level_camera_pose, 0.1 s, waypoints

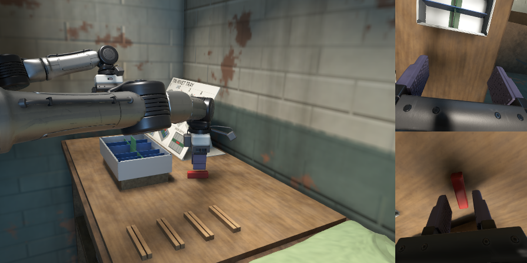R 14 338 894, 0 100 1, 12 1 -99, 36. L -308 194 1086, 16 94 -31, -89 0 -46, 94. Camera 1203, 1 26 97, 100 -3 0
R503585473500600501512501401036 L423548522516594469411500454094

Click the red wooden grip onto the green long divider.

R504588473 L423548521
